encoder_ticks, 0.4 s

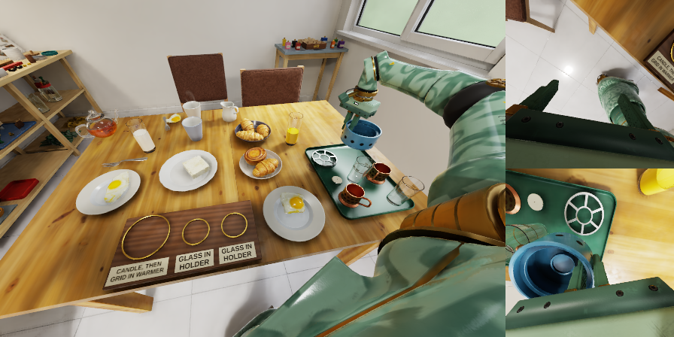R joints 114 78 -108 58 -117 103 -142, 448 -672 144, 1 0 -100, 100 -1 1, 13. L joints 12 122 -11 128 131 -73 50, 366 401 190, -1 0 -100, 0 -100 0, 110. Torso joints 235. Base. Head -34 47. Camera 178 -45 518, 57 -38 -73, -55 -83 0
3349,2940,816,2709,722,3217,431,13,2180,3440,1924,3507,3541,1215,2622,110,235,0,0,2048,1666,2580

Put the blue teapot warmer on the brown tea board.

3357,2973,851,2991,665,3256,730,0,2181,3440,1922,3507,3540,1215,2622,110,235,0,0,2048,1667,2580
